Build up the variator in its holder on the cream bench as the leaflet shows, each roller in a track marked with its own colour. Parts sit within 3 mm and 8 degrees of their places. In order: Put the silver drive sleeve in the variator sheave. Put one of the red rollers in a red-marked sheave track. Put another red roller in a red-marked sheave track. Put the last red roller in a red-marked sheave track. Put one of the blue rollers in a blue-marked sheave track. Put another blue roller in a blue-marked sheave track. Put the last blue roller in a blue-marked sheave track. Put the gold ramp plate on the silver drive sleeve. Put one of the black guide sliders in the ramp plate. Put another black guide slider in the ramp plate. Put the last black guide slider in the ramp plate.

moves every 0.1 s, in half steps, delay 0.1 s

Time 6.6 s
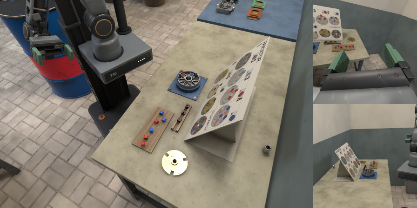C553 R407606384565507424431463438094e421536449

hold
R500504500
R500514500e500514500
R500530500e503532501
R500544500e500544500
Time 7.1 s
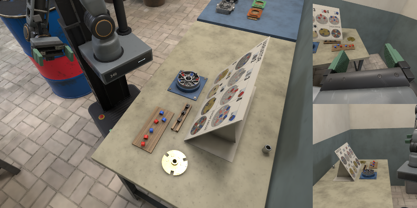C553 R407608384565507424431463438094e421536449

R500552500e492546496
R500552500e492544496
R500546500e497544499
R500544500e500544500
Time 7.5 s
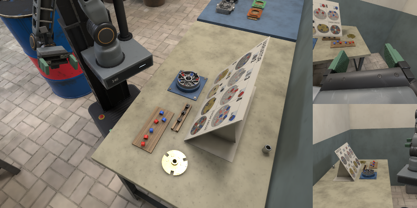C553 R407618384565507424431463438094e420546448

R500542500e501544502
R500544500e500542500
R500542500e500542500
R500542500e501542502
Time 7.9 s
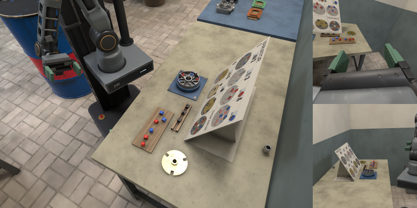C553 R407628384565507424431463438094e419555448

R500542500e501542502
R500538500e504542502
R500528500e513540508
hold
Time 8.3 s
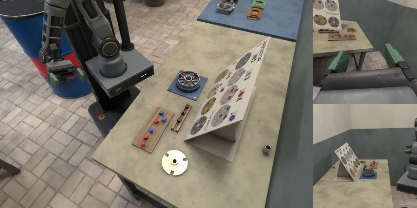C553 R407636384565507424431463438094e420564448

hold
hold
hold
hold
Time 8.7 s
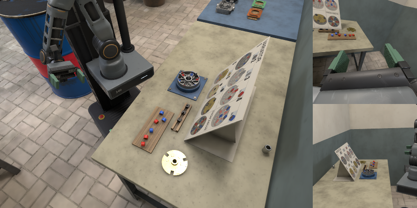C553 R407637384565507424431463438094e421567449

hold
B500500503
B500500509
B499500516
B499500523
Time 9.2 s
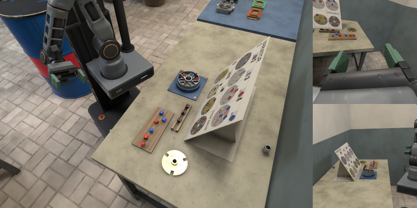C553 R409637384567507426433463436094e421567449

B498500530
R502502499 B498500537
B498500543
R502500499 B498500549
